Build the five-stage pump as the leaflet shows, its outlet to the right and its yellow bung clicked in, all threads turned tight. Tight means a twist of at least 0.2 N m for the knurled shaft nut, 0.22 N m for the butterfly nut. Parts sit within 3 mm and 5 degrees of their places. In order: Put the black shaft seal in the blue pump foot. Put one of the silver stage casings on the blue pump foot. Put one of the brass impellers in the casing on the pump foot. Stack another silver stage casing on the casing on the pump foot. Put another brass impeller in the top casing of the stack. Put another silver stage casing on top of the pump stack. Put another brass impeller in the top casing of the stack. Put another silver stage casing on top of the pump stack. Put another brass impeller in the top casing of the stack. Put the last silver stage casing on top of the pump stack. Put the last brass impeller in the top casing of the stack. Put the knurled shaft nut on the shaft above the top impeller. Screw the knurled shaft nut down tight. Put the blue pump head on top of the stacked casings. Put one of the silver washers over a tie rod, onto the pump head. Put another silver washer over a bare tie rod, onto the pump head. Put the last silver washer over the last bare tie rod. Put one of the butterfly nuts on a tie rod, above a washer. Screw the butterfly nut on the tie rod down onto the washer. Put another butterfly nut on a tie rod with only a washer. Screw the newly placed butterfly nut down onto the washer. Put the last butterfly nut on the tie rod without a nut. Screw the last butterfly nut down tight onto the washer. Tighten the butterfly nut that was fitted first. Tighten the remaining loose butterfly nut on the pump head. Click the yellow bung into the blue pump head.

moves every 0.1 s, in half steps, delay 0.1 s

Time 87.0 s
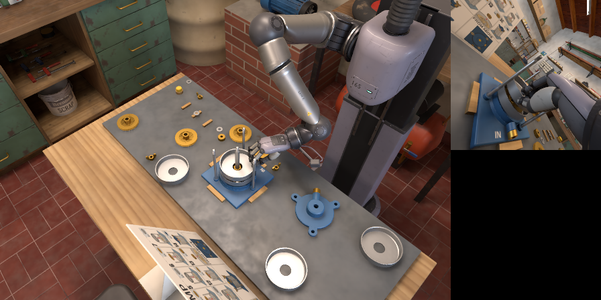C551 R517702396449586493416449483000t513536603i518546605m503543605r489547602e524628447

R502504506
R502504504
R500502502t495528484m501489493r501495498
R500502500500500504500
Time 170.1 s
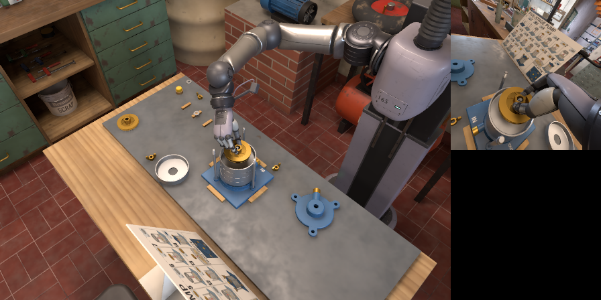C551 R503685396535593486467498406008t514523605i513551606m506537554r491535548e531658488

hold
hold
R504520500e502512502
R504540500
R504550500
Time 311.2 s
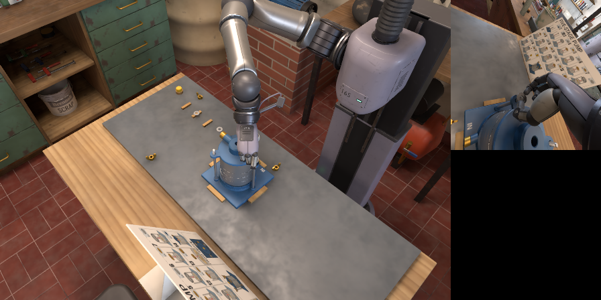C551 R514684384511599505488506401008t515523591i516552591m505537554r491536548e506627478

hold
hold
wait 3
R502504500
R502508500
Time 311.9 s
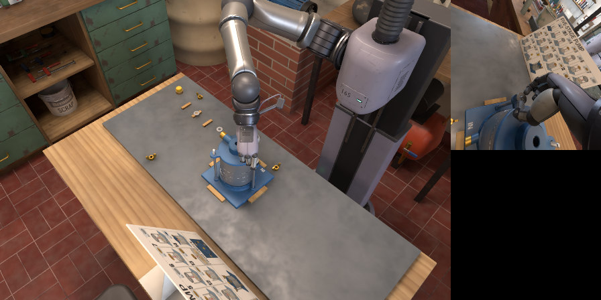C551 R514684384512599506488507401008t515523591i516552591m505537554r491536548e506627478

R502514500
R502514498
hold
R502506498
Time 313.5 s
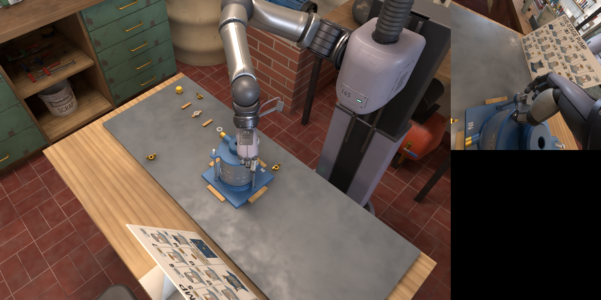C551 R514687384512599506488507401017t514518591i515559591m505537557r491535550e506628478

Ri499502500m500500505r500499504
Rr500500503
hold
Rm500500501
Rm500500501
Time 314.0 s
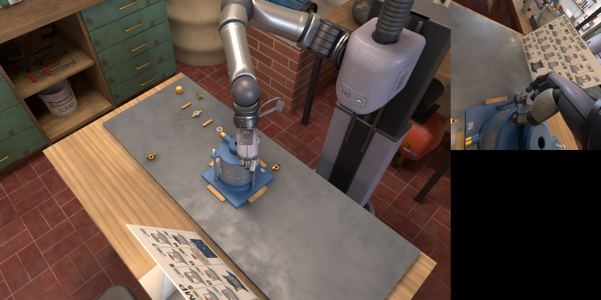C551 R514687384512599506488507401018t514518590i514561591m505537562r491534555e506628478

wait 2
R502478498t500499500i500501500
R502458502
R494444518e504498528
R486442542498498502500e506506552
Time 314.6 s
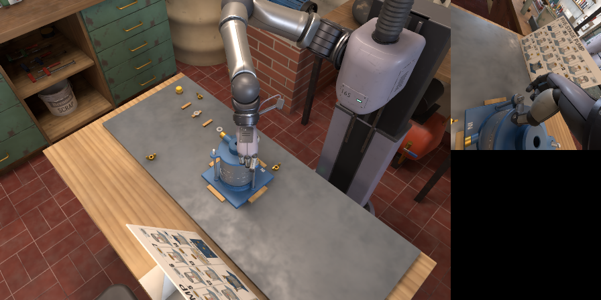C551 R514684384512599506488507401019t514517590i514561591m505537562r491534555e506627478

R474448574498496504500
R462456600498494504500
R456468618498492506500
R452482626498492506500
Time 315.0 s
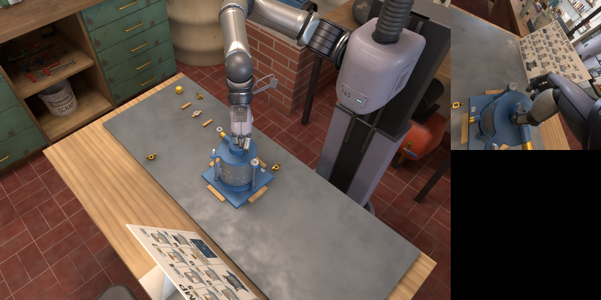C551 R508675398509599504490505401020t514517590i514562591m505537562r491534555e509630494

R452502628498492506500
R454522628498492504500
R454544622498490504500
R456562618498490504500
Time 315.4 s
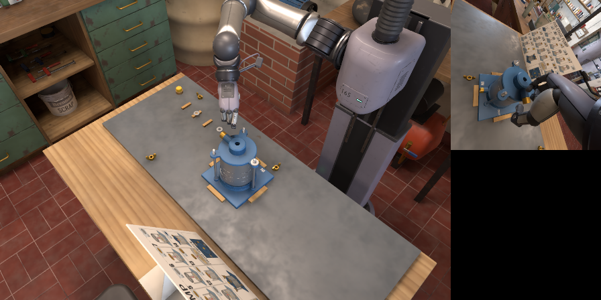C551 R501676416507600503494503400020t514517590i514562591m505537562r491534555e513639508

R458578610500492504500
R462590602500492506500
R466600594500492506500
R468606586498492506500
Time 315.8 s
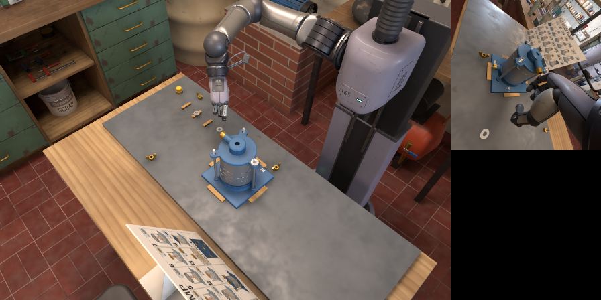C551 R494688433504600502498502400020t514517590i514562591m505537562r491534555e521653520

R472614576498492504500
R476614564498494504500
R484606546498494504500
R490588528
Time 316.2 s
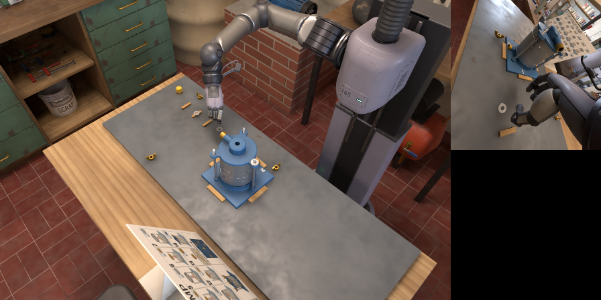C551 R489708446502600500503500400020t514517590i514562591m505537562r491534555e531663527

R496558514500498504500
hold
hold
hold
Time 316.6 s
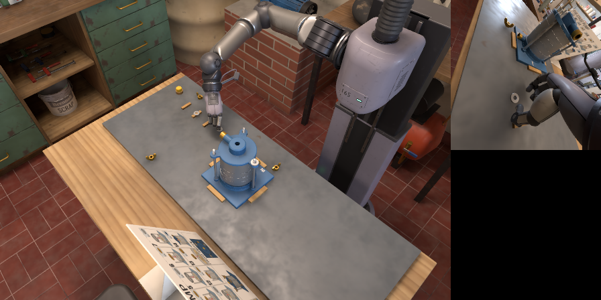C551 R489715448500600500504500400020t514517590i514562591m505537562r491534555e532663528

hold
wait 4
R502516492
R504532488500498500500
R506542486
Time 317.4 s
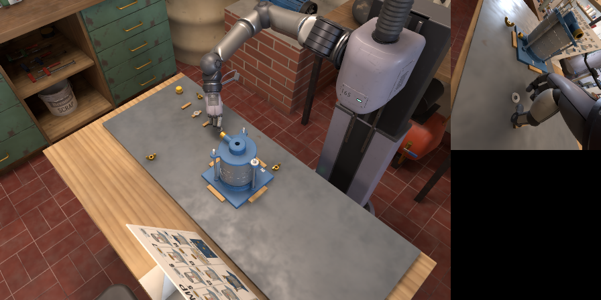C551 R489717448500600500504500400020t514517590i514562591m505537562r491534555e532663528

R504540490
R504528494
hold
hold
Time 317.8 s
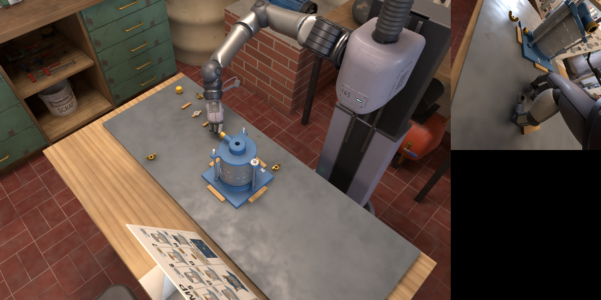C551 R489722446500600500505500400020t514517590i514561591m505537562r491534555e529662526

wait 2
Rt500505500i500496501
hold
Ri500496501
Ri500495500
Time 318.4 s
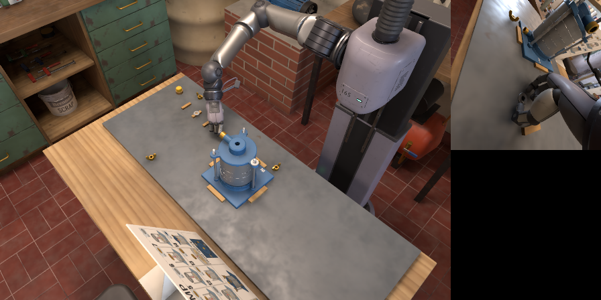C551 R489722446500600500505500400015t514520590i514559591m505537562r491534555e529662526

Rt500502500
Ri500495500
Rt501503500i501496501
Rt501503500i501496501
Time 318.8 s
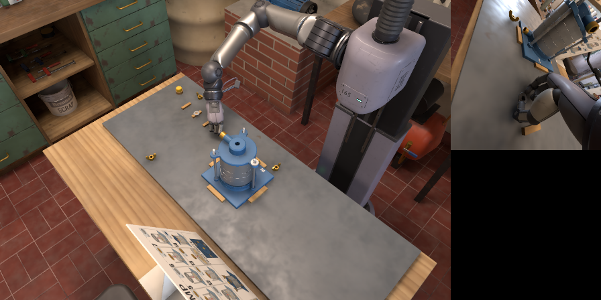C551 R489723446500600500505500400010t514523590i515554591m505537562r491534555e529662526

Ri500500501
Rt500501499i500499499m500500499
Rt500503498i500497498m500500497r500500498
R502502498t500502499
Rt500503499i500495499m500500497r500500497
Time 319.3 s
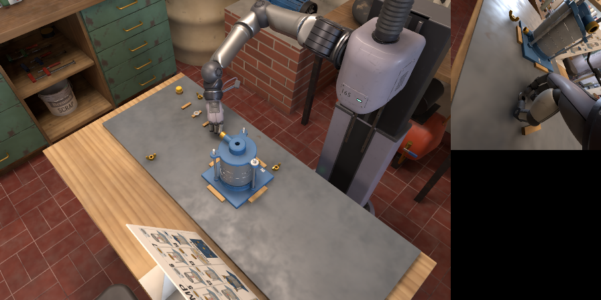C551 R489723446500600500505500400008t514524590i515553591m505537560r491534554e529662526

Rm500500497
Rr500500498
Rm500500497r500500498
hold
Rm500500498r500501498
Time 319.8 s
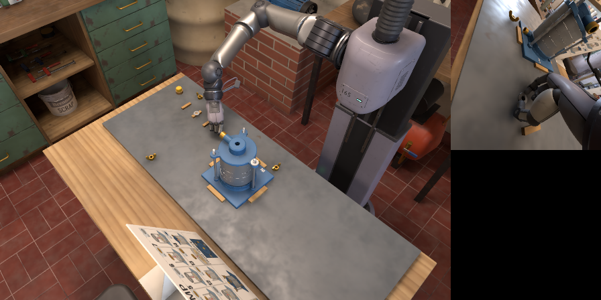C551 R489722446500600500505500400008t514524590i515553591m505537556r491534551e529662526

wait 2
R500500498
R500498498m500501499r500501499
R500496498
R500494498
R502492498
R502488498
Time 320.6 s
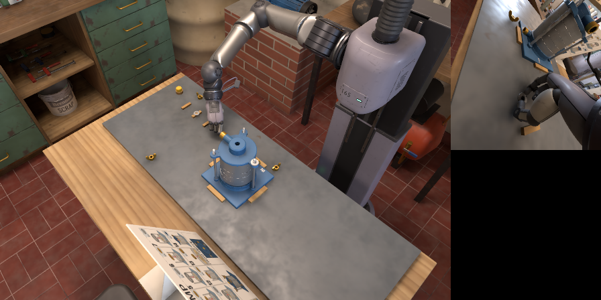C551 R489722446500600500505500400008t514524591i515552592m505538554r491536548e529662526

R502482498
R502474498500498500500
R504466496500494500500
R508448488500484500500
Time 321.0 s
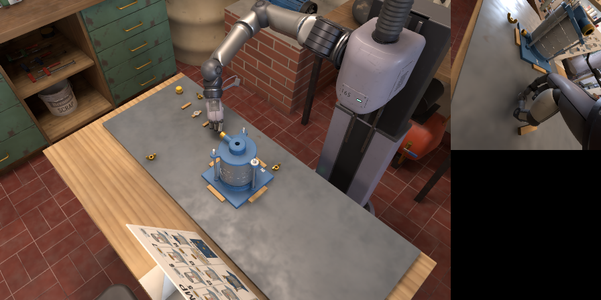C551 R489719446500600500505500400008t514524591i515552592m505538554r491536548e530662527

R512424476500474500500
R518402466500464500500
R524388458500458500500
R528384454500454500500
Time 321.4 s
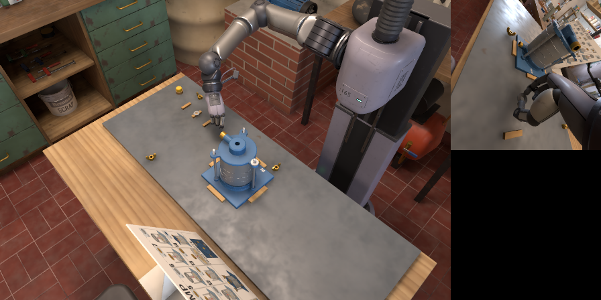C551 R491710443500600500516500401008t514524591i515552592m505538554r491536548e528660525

R530384450500452498500
R532392446500452498500
R534402440500452498500
R538418434500452500500
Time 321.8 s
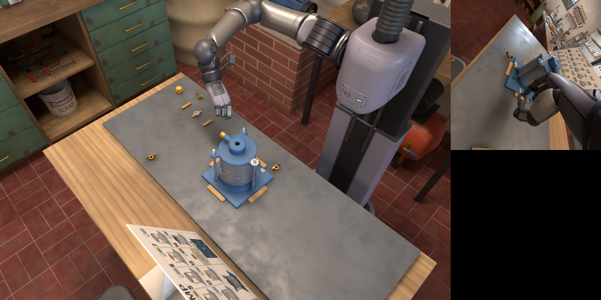C551 R495692436500600500540500409008t514524591i515552592m505538554r491536548e520652519

R540436428500454500500
R546458422500454500500
R548478416500454500500
R548494418500456500500
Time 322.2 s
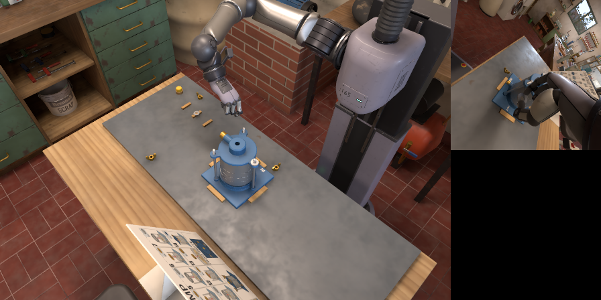C551 R502680424500600500565500424008t514524591i515552592m505538554r491536548e512638505

R544506424500464500500e470468420
R534512444500474500500e480482442
R522510466
hold
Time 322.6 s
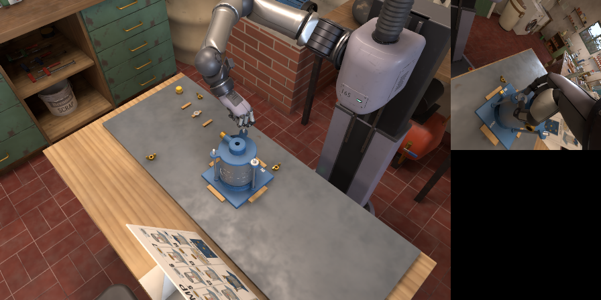C551 R507681413500600501578500437008t514524591i515552592m505538554r491536548e508634496

R506500494498498500500
hold
hold
R502498500
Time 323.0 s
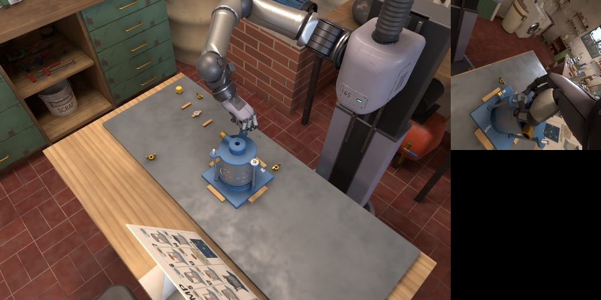C551 R508681412500600500579500439008t514524591i515552592m505538554r491536548e508633494

hold
hold
Ri501495497
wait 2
R502502498508500498500
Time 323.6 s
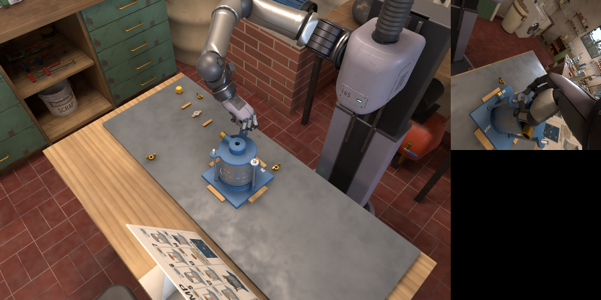C551 R508681412500600500579500439008t514524591i515552591m505538554r491536548e508633494

R504504498514500496500
R504508498518500496500
R504510498514500496500
R504514500510500498500
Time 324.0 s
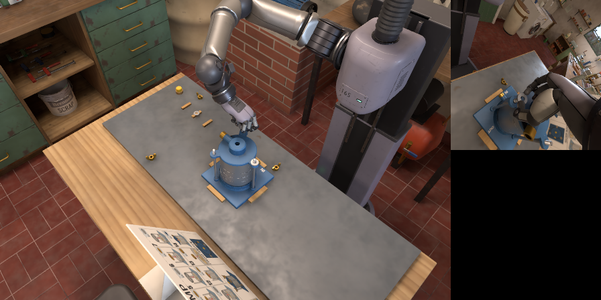C551 R509682412502600506579502439009t514524591i515552591m505538554r491536548e507632492

R502516500
hold
hold
hold
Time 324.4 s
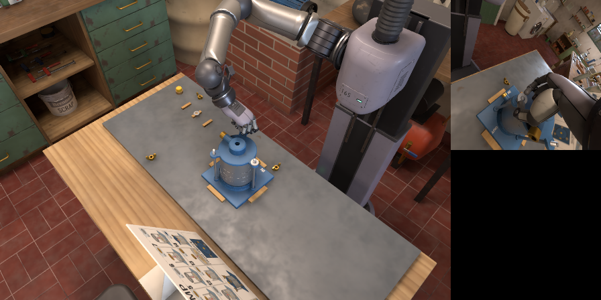C551 R509684412503600509579503439009t514524591i515552591m505538554r491536548e507632490

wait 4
R502504500
R502510500
R502514500
R502514500
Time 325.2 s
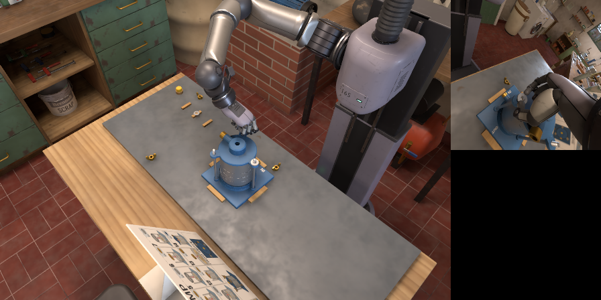C551 R509685412503600509579503439009t514524591i515552591m505538554r491536548e507632490

R502510498
hold
hold
hold
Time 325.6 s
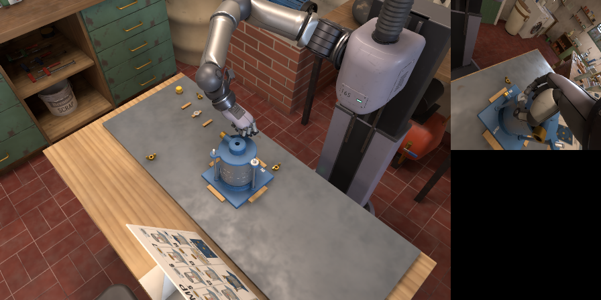C551 R509687412503600509579503439009t514524591i515552591m505538554r491536548e506633490

Rt499502499i501496498
Rt500501500i500499500
Rt500499500i500501500
Rt500498500i500502500
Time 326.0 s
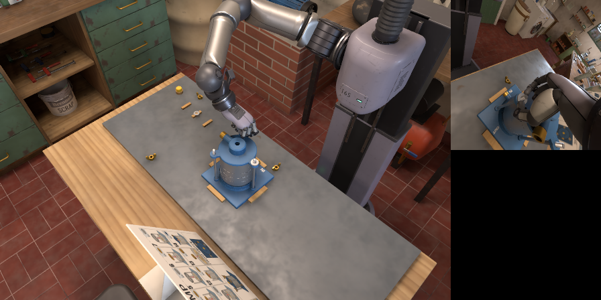C551 R509687412503600509579503439009t514524591i515552591m505538554r491536548e506633490

Rt500496501i500504500
Rt500495500i499508500m500499503r500499503
Rm500500505r500499504
Rm500500505r500499505
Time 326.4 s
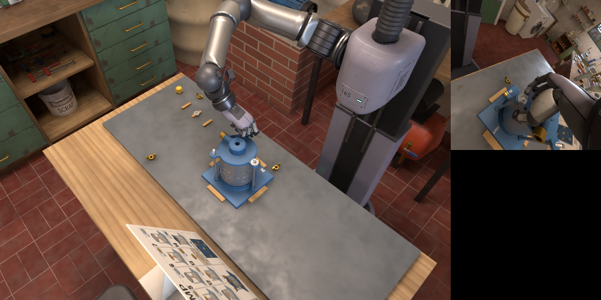C551 R509687412503600509579503439014t514520591i515556591m505537555r491535549e506633490

Rm500500505r500499504
Rr500499503
Rm500499503
hold
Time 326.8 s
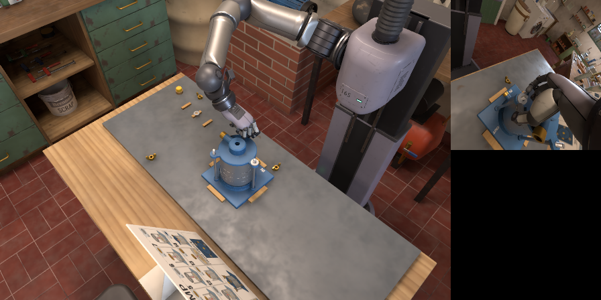C551 R509687412503600509579503439018t514518591i514561591m505536562r491534555e506633490

hold
R502474500t500499500i500501500
R500450502500504500500
R490442516498518500500
R478454534496532500500
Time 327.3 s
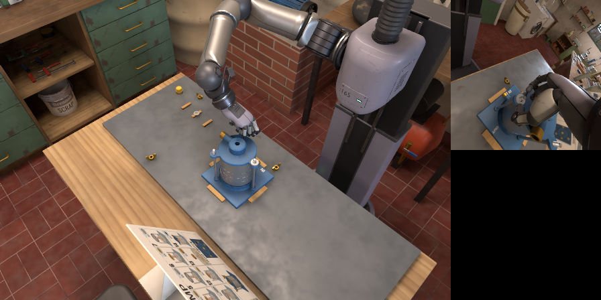C551 R509684412503600509579503439019t514517591i514562591m505536563r491534555e507632490

R462480556496542500500
R450506572496548502500
R442530582496550502500
R436546590496552504500
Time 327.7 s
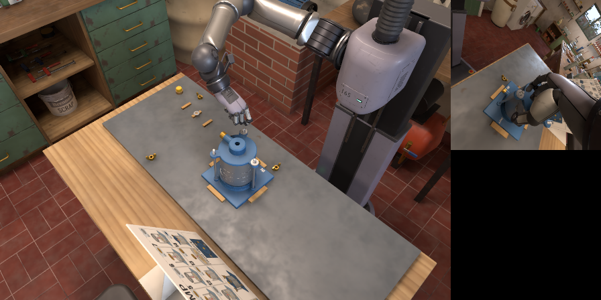C551 R503680419504600507566502425019t514517591i514562591m505536563r491534555e510634500

R432560594498552504500
R430568598498552504500
R428572600498550504500
R428576602498550504500
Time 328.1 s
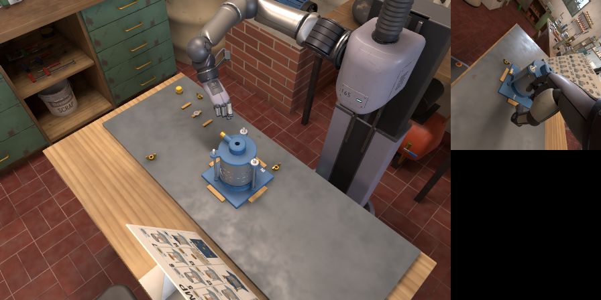C551 R493688434504600503542501409019t514517591i514562591m505536563r491534555e517647515

R426576602498550504500
R426576602500550504500e552556542
R428576602500550504500
R430574600500548504500
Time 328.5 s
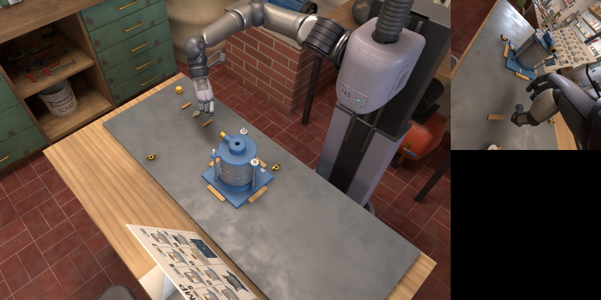C551 R481700450503600500516500401019t514517591i514562591m505536563r491534555e525659524

R438566588500542504500
R450552570500534504500
R468534544
hold
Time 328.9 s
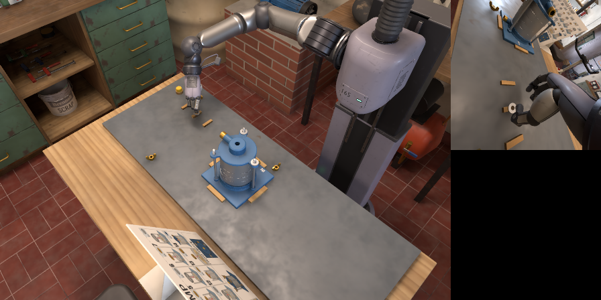C551 R470711464501600500492500400019t514517591i514562591m505536563r491534555e531664527

hold
hold
hold
hold
hold
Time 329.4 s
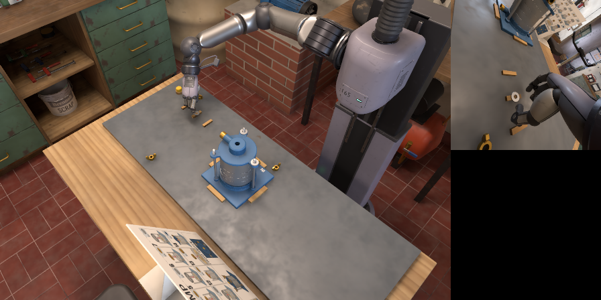C551 R468713467501600500487500401019t514517591i514562591m505536563r491534555e532664528

R502498498
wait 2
R502514490500502500500
R502530484500502502500
R504540482
R502538486
R502528492
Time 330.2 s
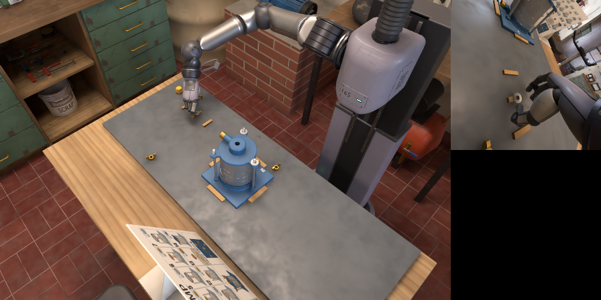C551 R468717465500600500487500401019t514517591i514562591m505536563r491534555e531664527

hold
hold
hold
hold
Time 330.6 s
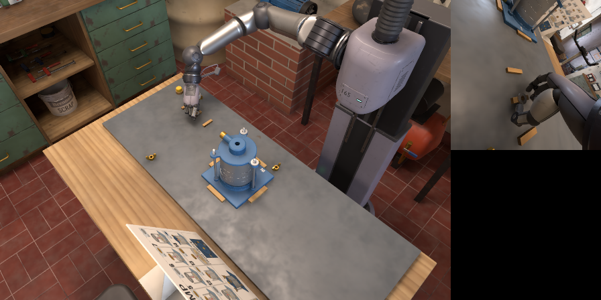C551 R468720465500600500487500401019t514517591i514562591m505536563r491534555e531664527

R502498498t500505500i500496500
Ri500495500
Ri500495500
Ri500495500
Rt500501499i500495500
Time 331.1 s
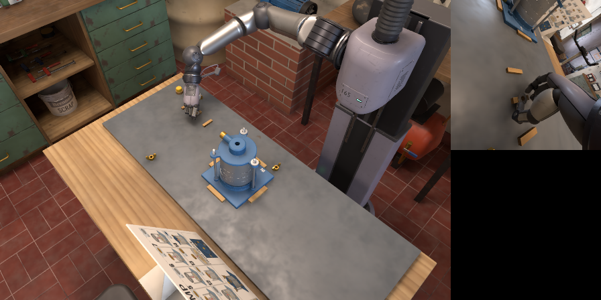C551 R469720465500600500486500401012t514522591i514557592m505536563r491534555e531664527

Rt500502499i500495500
Rt501503500i501495500
Rt500502500i500497500
Rt500501499i500498499m500500499
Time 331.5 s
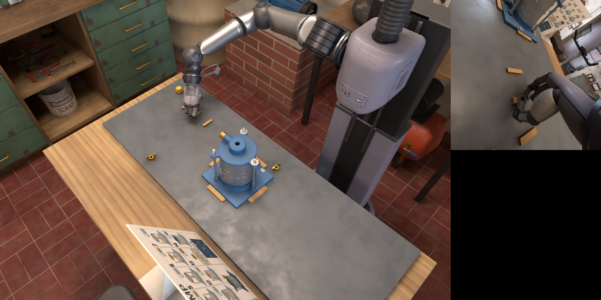C551 R469720465500600500486500401009t514523591i515553592m505536563r491534555e531664527

Rt500503498i501496498m500500497r500500498
hold
Rt501505498i501495498m500500497r500500497
Rm500500497
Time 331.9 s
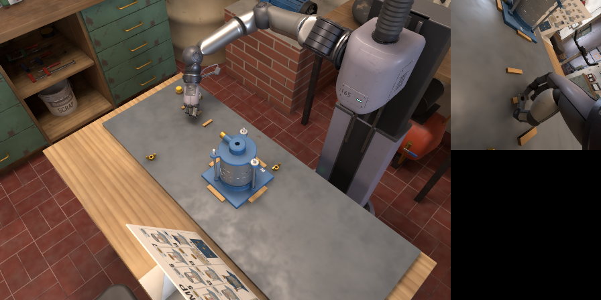C551 R469720465500600500486500401008t514523591i515552592m505536559r491534553e531664527

Rr500500498
Rt500504498m500500497r500500498
hold
Rm500500498r500501498
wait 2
